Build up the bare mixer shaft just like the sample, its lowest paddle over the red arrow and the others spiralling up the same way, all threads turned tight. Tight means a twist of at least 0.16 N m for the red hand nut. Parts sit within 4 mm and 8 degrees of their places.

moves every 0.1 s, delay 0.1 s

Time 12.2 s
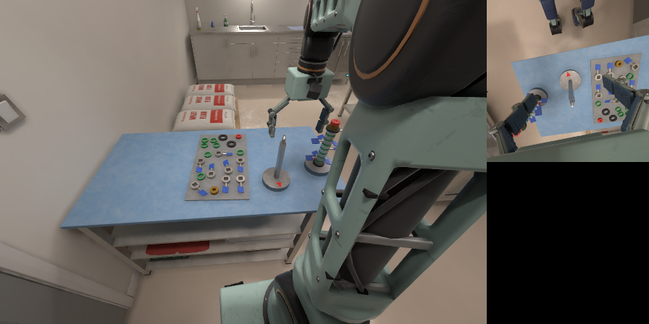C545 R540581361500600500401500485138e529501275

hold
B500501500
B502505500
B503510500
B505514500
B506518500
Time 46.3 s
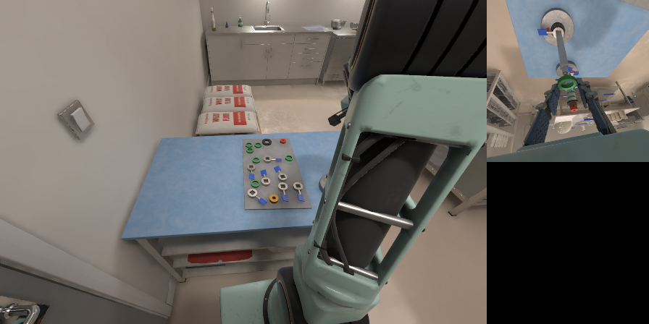C545 R604594375551582526454500589040e532503283

R499515500
R500515500500500500500
R500515500
R500515500
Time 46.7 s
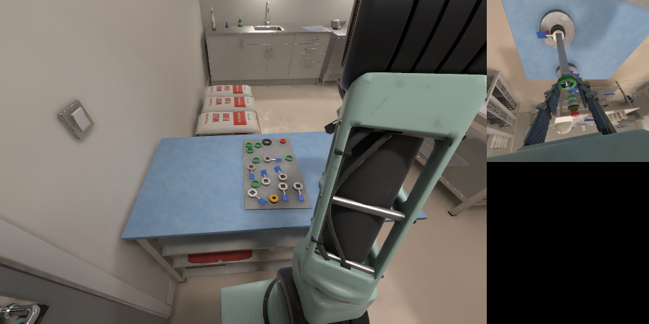C545 R604600375551582526455500589040e532504286

R500516500
R500523500
R500531500e500507517
R500539500e499510523
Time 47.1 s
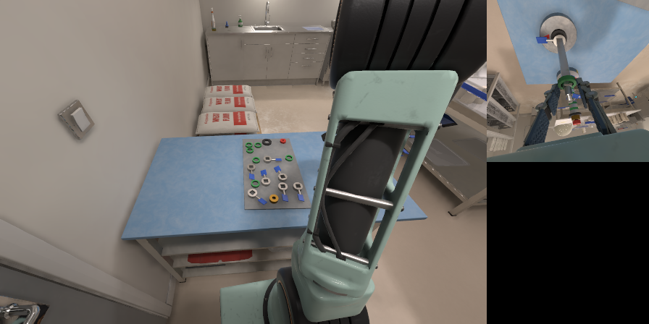C545 R604609375551582526455500589040e531505291

R500544500e495513529
R499547500e492517534
R500546500e490520536
R500545500e489523536
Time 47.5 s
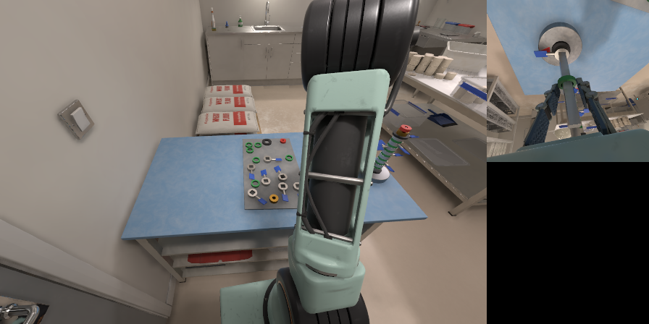C545 R604626375551582526455500589040e529511303

R499543500e488525535
R500534499e490522528
R500523500e492517519
R500515500e495512512
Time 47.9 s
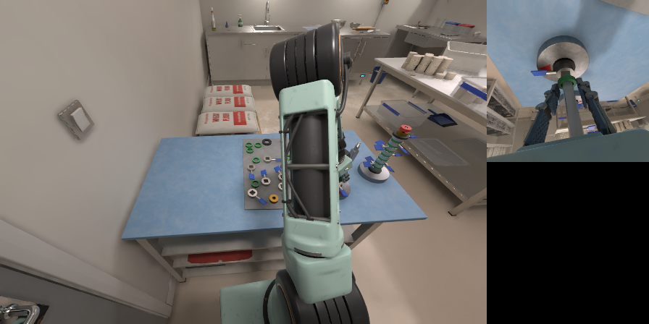C545 R604646375552582526455500589040e524522318

R500510500e497508508
R500506500e499504504
R500502500e500501501
hold
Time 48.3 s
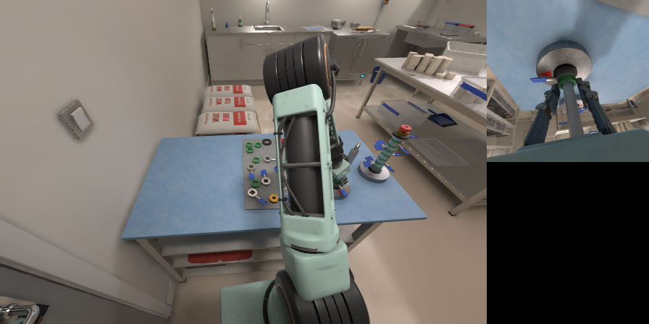C545 R604650375552582526455500589040e523526322

hold
R500500500500500500513
hold
hold
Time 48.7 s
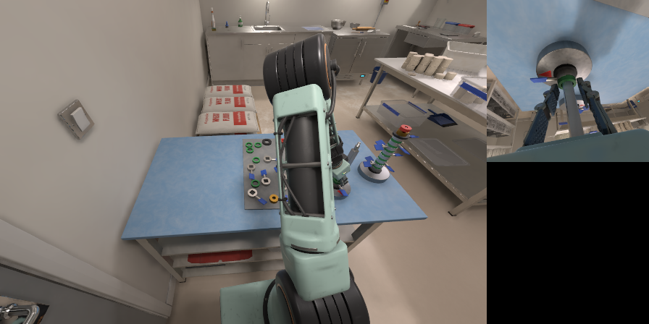C545 R604650375551582526455500589043e523526322

hold
R497497499
R492493496
R483486493
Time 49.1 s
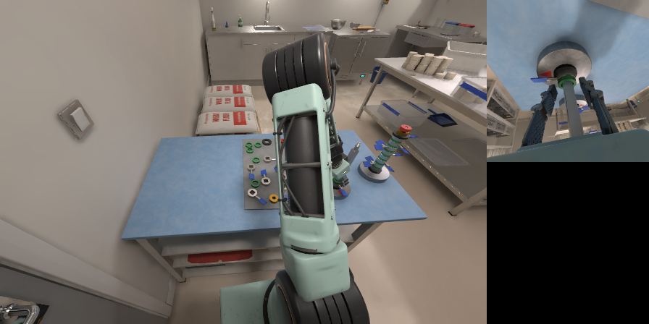C545 R603649374551582526455500589053e522525322

R473478490
R465479496500502499500
R461489508500504499500
R458499521499505500500
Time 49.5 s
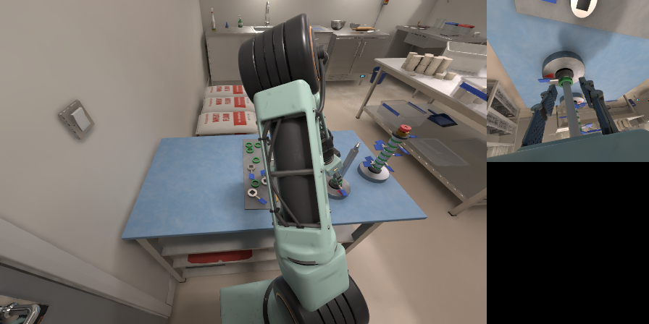C545 R590641372552581526456500590053e513519313

R457505527499506500500
R456508530500506500500
R455508532500506500500
R457507531500506500500e483518511
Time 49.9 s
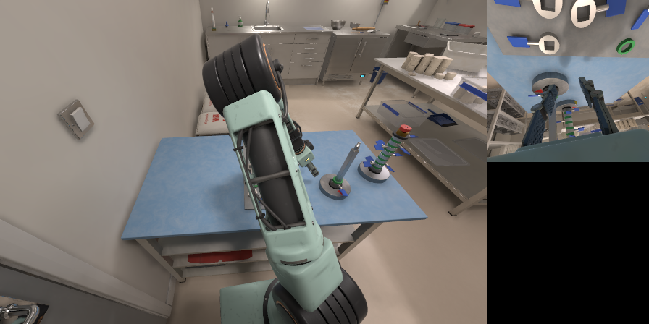C545 R571643384554581520464500593053e501525314

R457508531500505501500
R456508532500505501500
R456508531500506500500
R455508531501506500500
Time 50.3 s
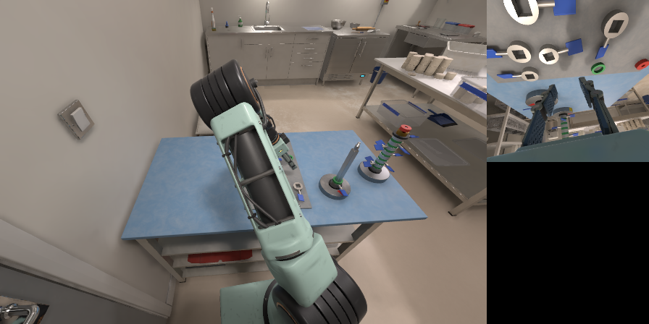C545 R554646396555582516472501596053e494534320

R457508531501505500500
R458507531500505500500
R459507530500505501500
R466506525501504501500
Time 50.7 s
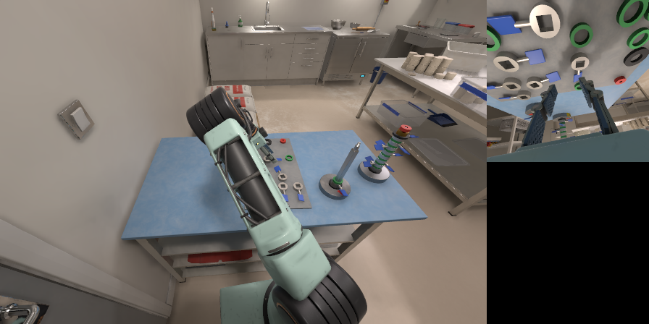C545 R532649411557582510482501598053e488547327

R477504517501502500500
R488502509501501500500
R496501504
R500500501
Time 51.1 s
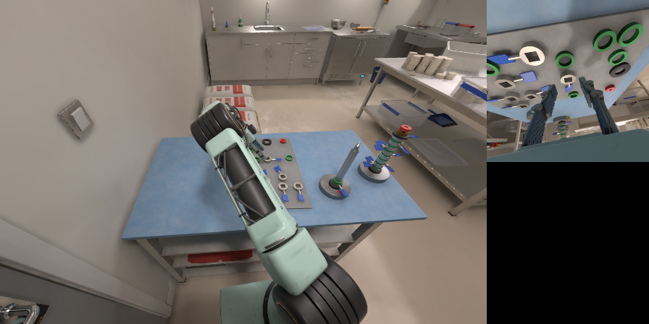C545 R523651417557581508486501599053e487558332

hold
hold
hold
R503503501
R506508501
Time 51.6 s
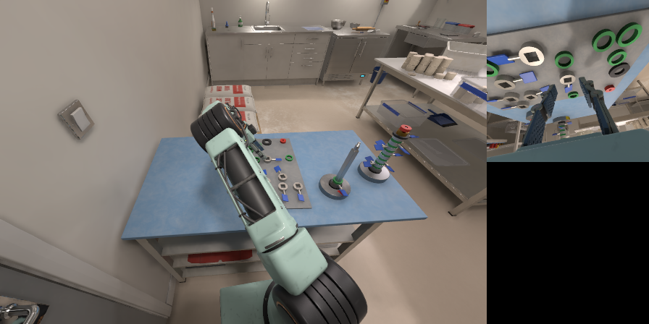C545 R523651418557582508485500599053e487558332

R510514501499500501500
R512516502
R511515502
R508512501
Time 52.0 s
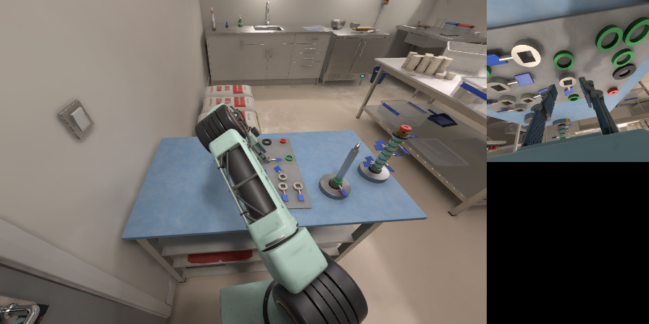C545 R527655418557582508485501599053e489560334

R506508501
R505506501
R502504500
hold
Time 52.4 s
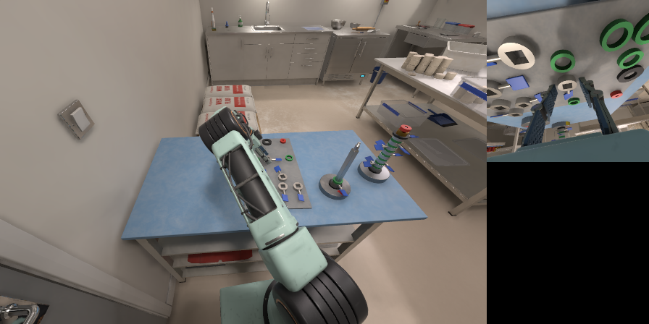C545 R530660419556582508485501599053e490562335

hold
R500500500500500500481
hold
hold
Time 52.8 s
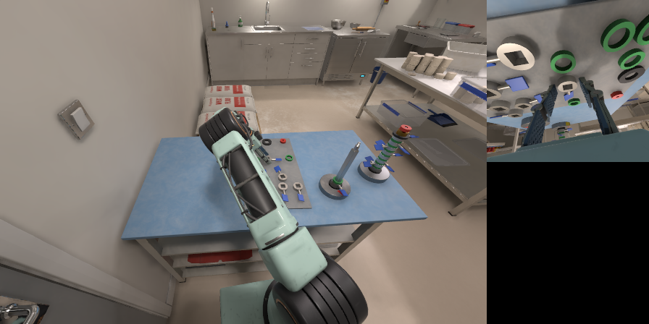C545 R530660419556582508485501599052e490563335

hold
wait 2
R500499500
R500493500500500500490
R501484500
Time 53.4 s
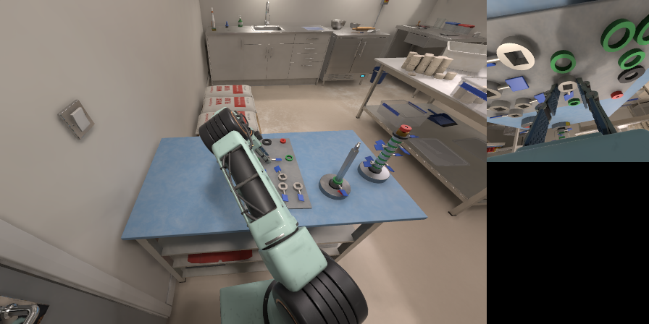C545 R530660419556582508485501599041e490563335

R504471497
R509461494
R518459488500499500500
R527462482500498500500
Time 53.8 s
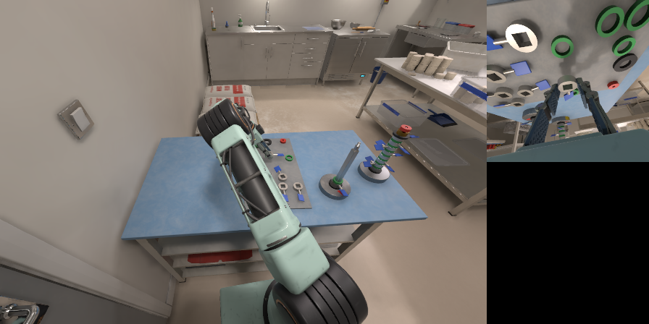C545 R532649417556582508485500599041e491554332

R531464479500498500500
R532464478500498499500
R531464478499498499500
R531464478499498499500
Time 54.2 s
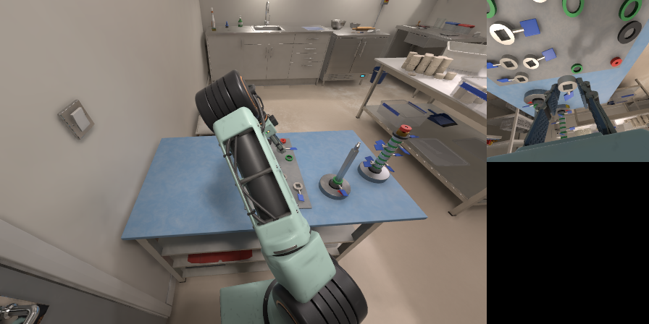C545 R545633409556582511481500598041e495537323

R531465479499498500500
R532464479500498500500
R531464478500498499500
R531465478499498499500
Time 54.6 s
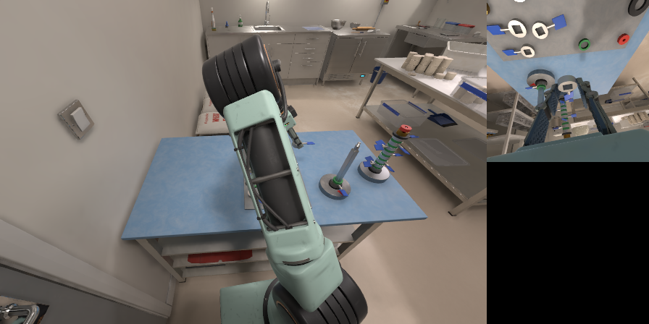C545 R559617400555582513477500597041e502523313

R531465478499498500500
R532465479500498500500
R533465478500498499500
R534468478499498499500
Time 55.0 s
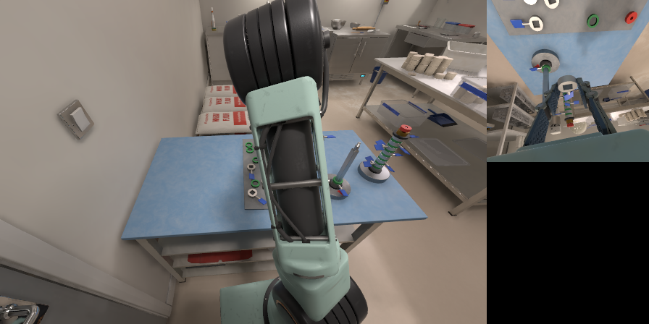C545 R573602390555582515473500596041e511512301

R537474479499498500500
R540480479500498500500
R543487480500498499500
R540493482500498499500
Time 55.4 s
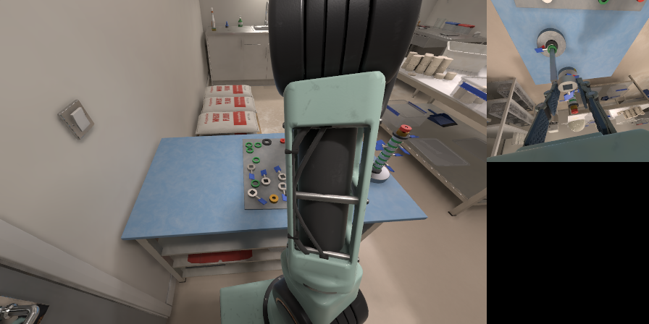C545 R589590381554582517470500595041e520506291

R530498488500498500500
R519499492
R508499497
hold
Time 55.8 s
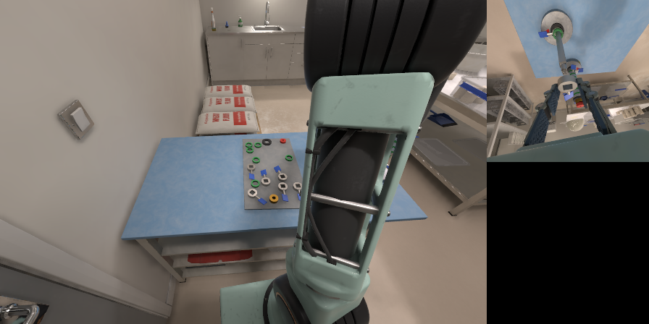C545 R603589375553583518467500595041e525505288

hold
R501506500500500499500
R502512500
R502515500500500499500
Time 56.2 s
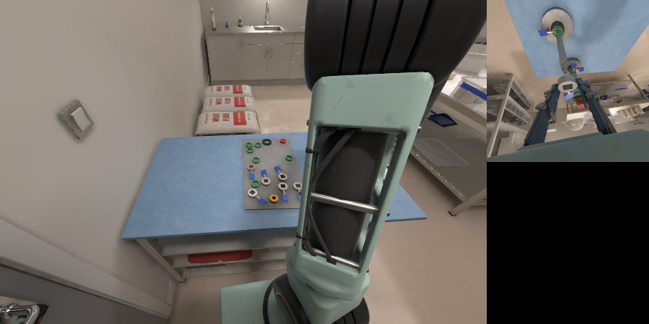C545 R603589375554582518467500595041e525505289

R501514499
R500514499
R500514500
R500514500
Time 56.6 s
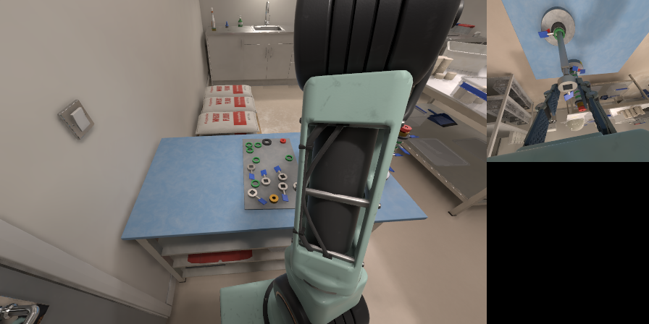C545 R604596375555582518468501595041e524506292

R500514500
R500514500
R500515500
R500521499
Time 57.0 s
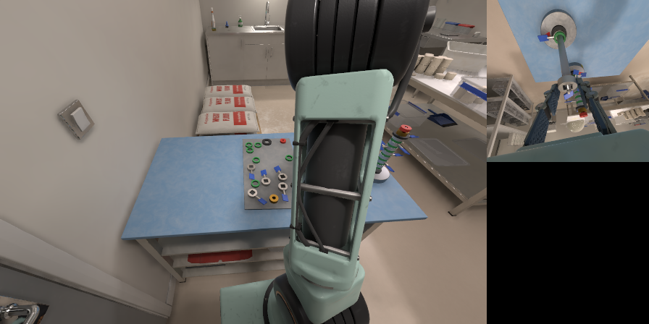C545 R604603375555582518467501595041e523508295

R502529499
R503538500
R503544500
R503547499
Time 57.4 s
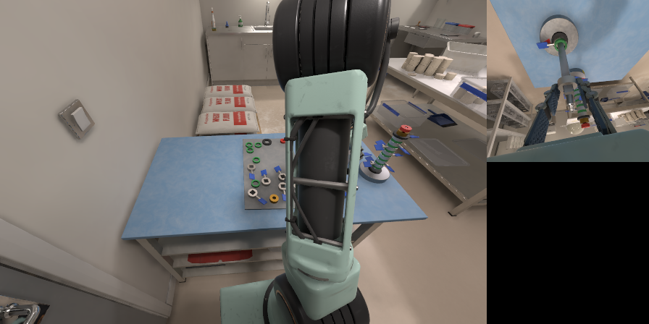C545 R604612375555582518467501594041e522511302

R504547499
R504544499
R504542499
R504532499
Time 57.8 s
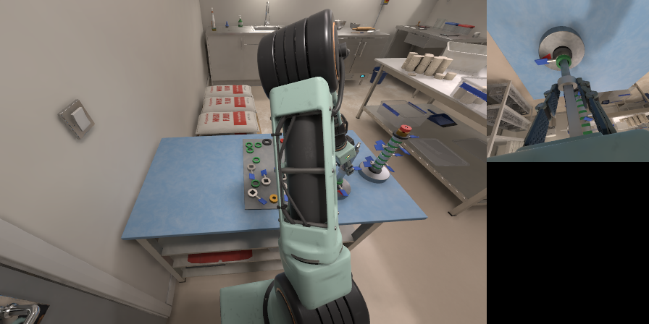C545 R604635375555582518467501594041e520520315

R504523499
R504514499
R504510499
R504506499
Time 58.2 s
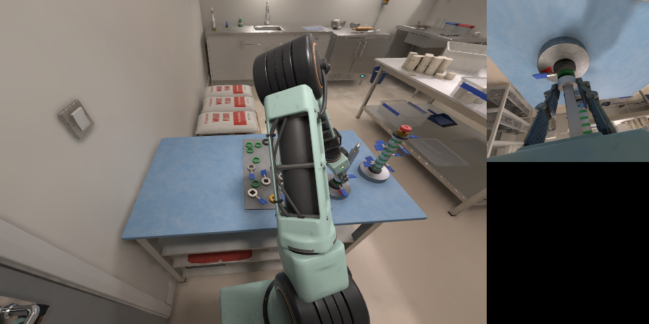C545 R604646375554582519467501594040e519526322

hold
hold
R501500500500500500500
hold
hold
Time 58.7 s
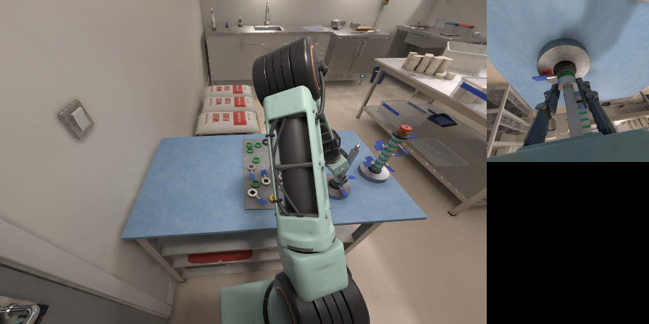C545 R604647375554582519467500594040e519526322

R501500500
R500500500
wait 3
R500500500500500500513
hold
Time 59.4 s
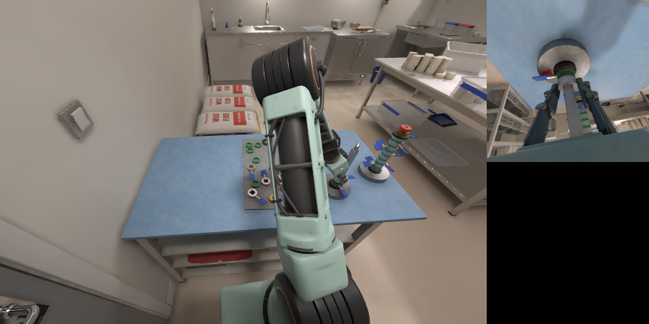C545 R603647375554582519467500594040e518527322

hold
hold
R499499500
R496495498
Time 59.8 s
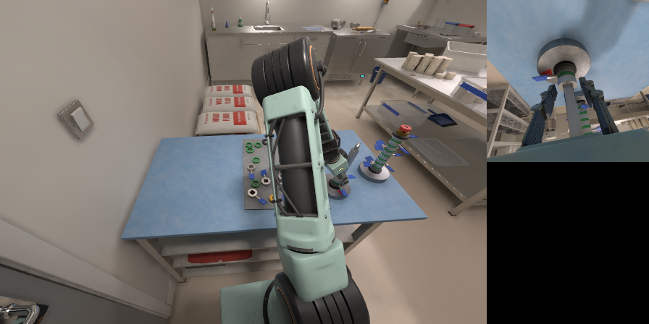C545 R603647375554582519467500594054e518527322

R491490495
R480483493
R469479497
R466486509500497500500
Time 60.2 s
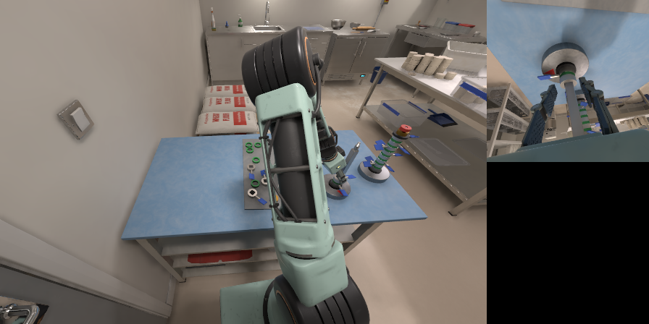C545 R599643373554582519467500594054e515523318

R467498523499494500500
R468508535499493500500
R467512541500492500500
R467513542500491500500
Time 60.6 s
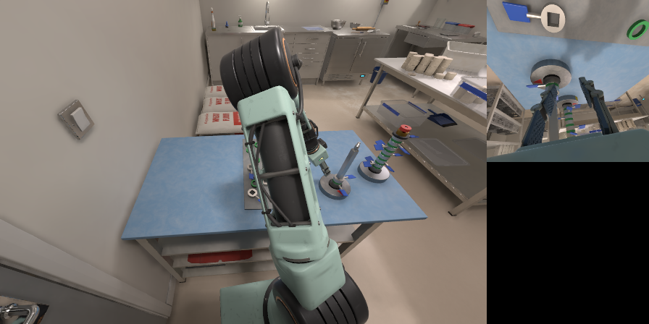C545 R582641384553582523459501591054e507523315

R468513542500491500500
R469513542500491500500
R468513542500491501500
R468512541501491501500
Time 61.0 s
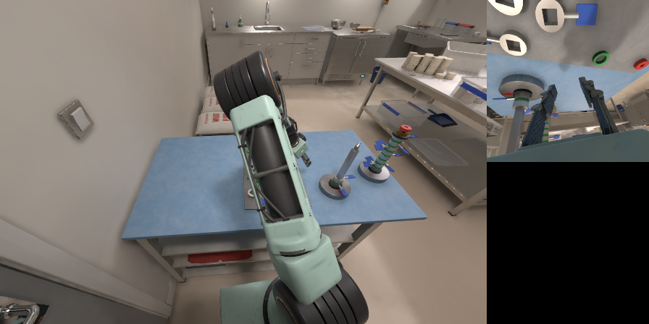C545 R568647402549582529447502585054e503531322

R472511536501492500500
R479508527501494500500
R488505516501496501500
R495502507
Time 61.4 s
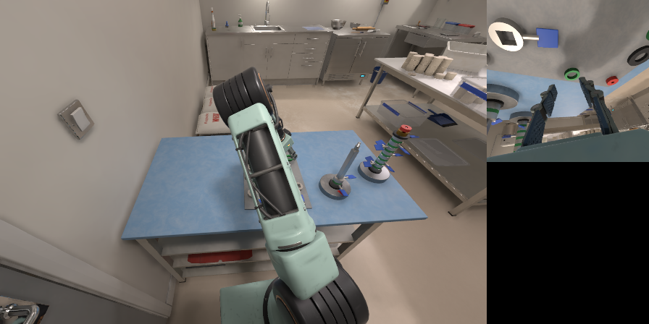C545 R557651416546582534439501579054e501539327

hold
R500500500500500500500
hold
hold
R503506503
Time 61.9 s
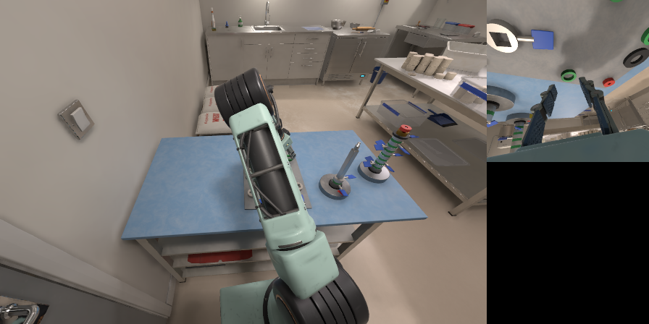C545 R556651417545582535438501579054e502539328

R505513506
R507518508500499500500
R507517508
R507514506
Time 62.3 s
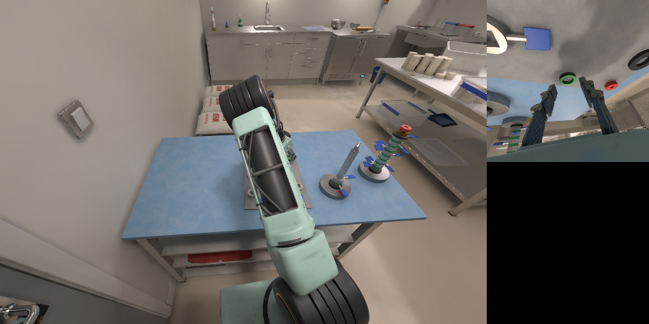C545 R559657420545582535438501578054e503543331

R505510505
R503505502
hold
hold
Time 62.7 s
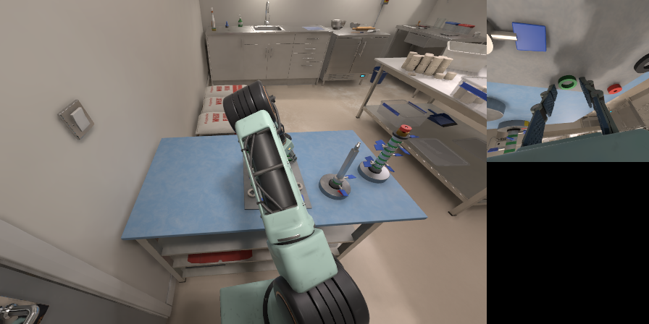C545 R561661422545582535438501578054e505547334

R500500500500500500480
hold
hold
hold
hold
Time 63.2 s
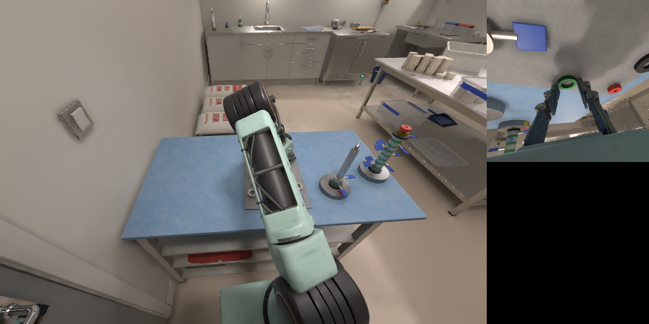C545 R561661422545582535438501578040e505547334

hold
R500499500
R500492500500500500490
R500482500
R503468496
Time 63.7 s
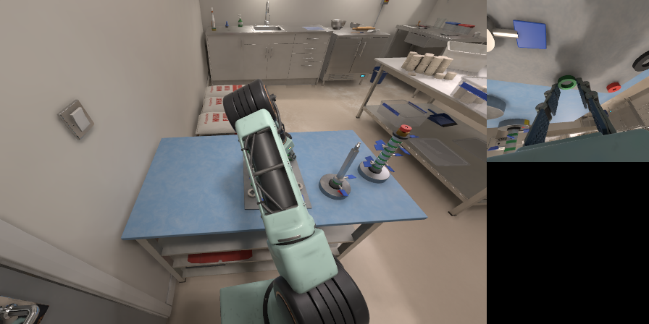C545 R561658422545582535438501578040e505546334

R508457492500501500500
R515453485500503500500e513466478
R520455479500504500500
R523456477500504500500
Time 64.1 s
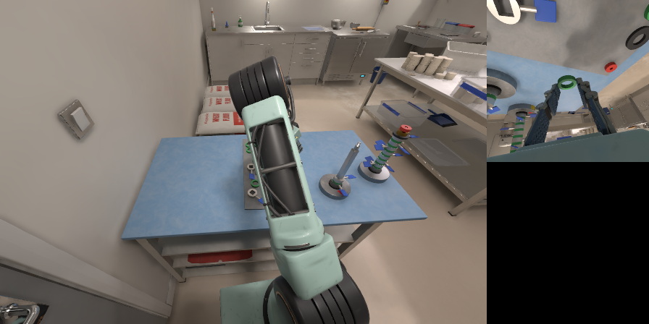C545 R564642418545582535439500579040e508534326

R524454476499504500500
R523456477499504500500
R524455477499504499500
R523455476500504499500
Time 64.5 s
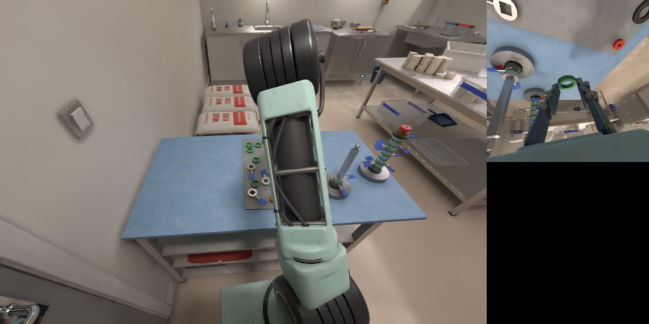C545 R575620406547582532444500583039e514520314

R523455476500504500500
R523456477499503500500
R525458476499504500500
R527463472500504500500
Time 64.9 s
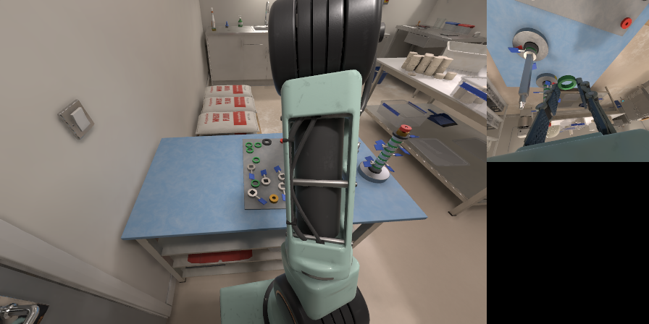C545 R584603397549582530447500585039e520511301

R529470467500504499500
R531481464500504499500
R530490464499504500500
R523496472499503500500
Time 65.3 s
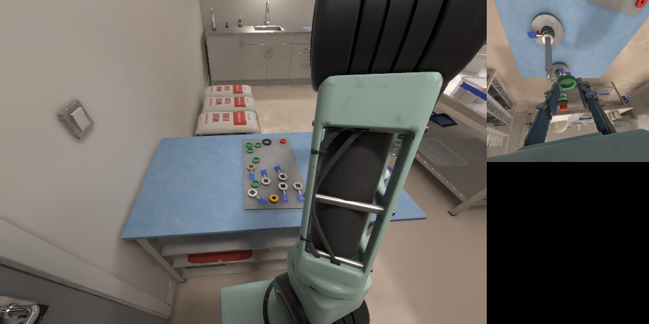C545 R598589381551582527453500588039e526505288

R515499482
R506500492
hold
hold
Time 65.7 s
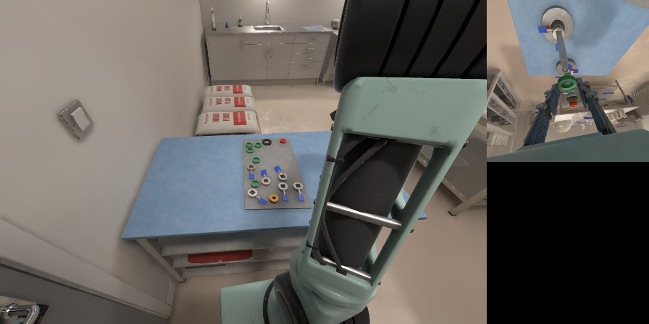C545 R604589374551582526454500589039e529503283

hold
R500505500
R500511500
R500514501
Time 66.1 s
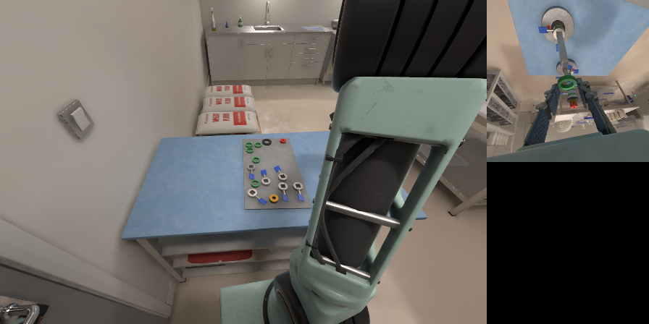C545 R604589374551582526454501589039e529503284

R500515501
R499516500
R499516500
R500516500500501501500
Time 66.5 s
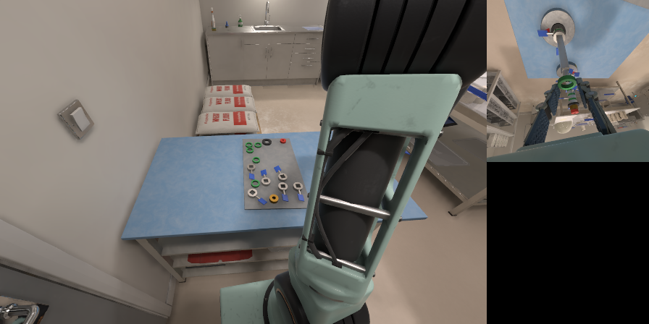C545 R604597375551582526455501589039e528504287

R500516500
R499516500500500500500
R499517500
R499525500
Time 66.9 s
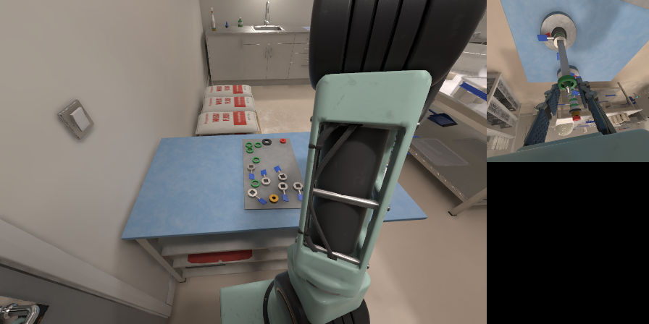C545 R604604375551582525455501589039e527506291

R500536500
R500544500
R500547500
R500548500
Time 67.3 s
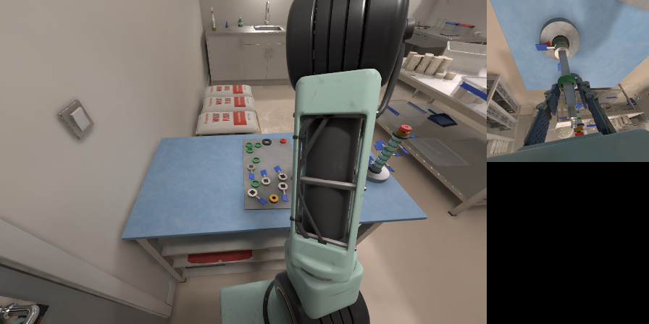C545 R604621375551582525455501589039e525510300

R500546500
R499536499
R499526499
R499517500
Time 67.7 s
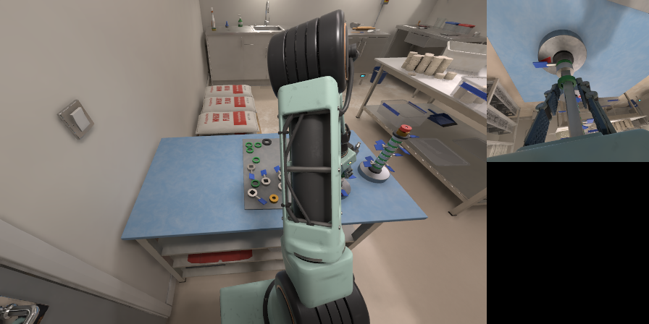C545 R604639375551582525455501589039e523518314

R500512500
R500506500
R500502499
hold
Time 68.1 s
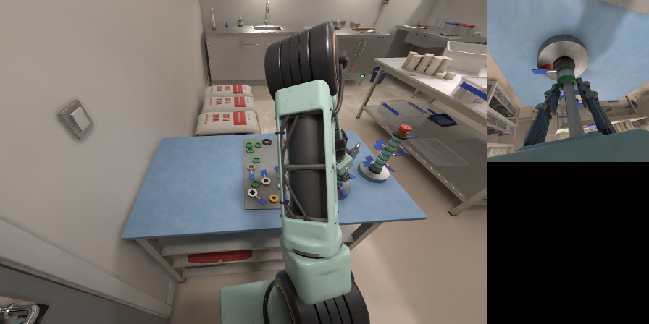C545 R604643375551582525455501589039e523522318

hold
R500500500500500500513
hold
hold
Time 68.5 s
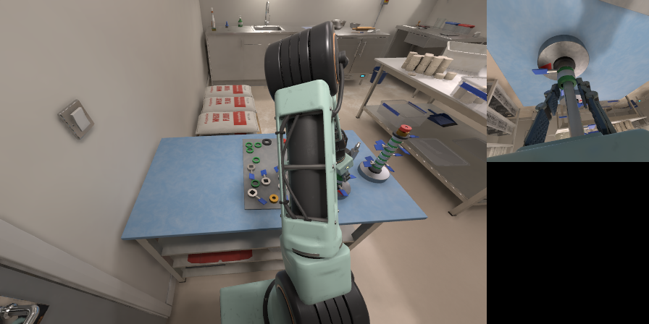C545 R604643375551582525455501589040e523522318

hold
hold
R496496498
R490491495
